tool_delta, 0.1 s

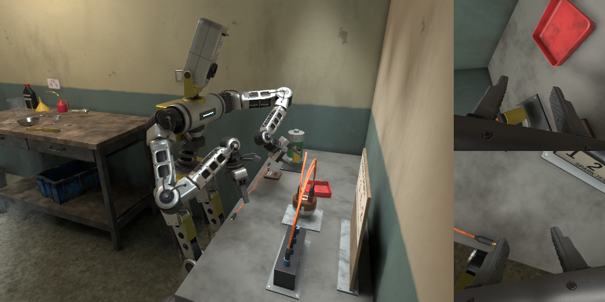R 56 571 947, 23 96 -17, 25 -22 -94, 56. L 314 553 1268, 76 60 26, -59 80 -11, 56. Base. Camera 717, 0 37 93, 100 1 0

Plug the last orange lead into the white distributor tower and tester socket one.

R488473492500495482500 L471502525499487513500
